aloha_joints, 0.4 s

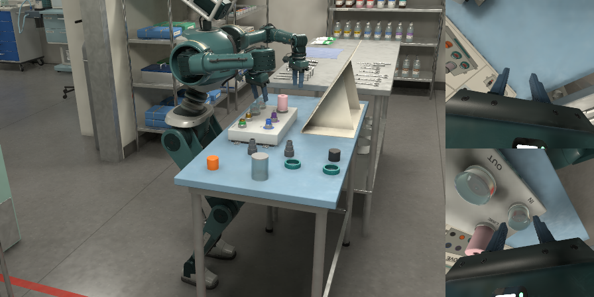R joints 97 5 -95 126 -101 75 -116, 249 75 106, 13 22 -97, -86 50 0, 54. L joints 91 77 -89 124 -89 91 -88, 360 318 114, 0 -1 -100, -71 71 -1, 43. Torso joints 377. Base. Camera 886 -1916 728, -36 85 -38, 93 38 -3
[1.581, 1.337, -1.547, 2.160, -1.547, 1.590, -1.535, 0.39, 1.688, 0.087, -1.664, 2.208, -1.758, 1.315, -2.028, 0.49, 0.377, 0.000, 0.000, 0.000]

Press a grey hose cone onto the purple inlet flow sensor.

[1.582, 1.336, -1.547, 2.161, -1.546, 1.591, -1.534, 0.39, 1.781, 0.311, -1.573, 2.247, -1.569, 1.404, -2.006, 0.49, 0.377, 0.000, 0.000, 0.000]
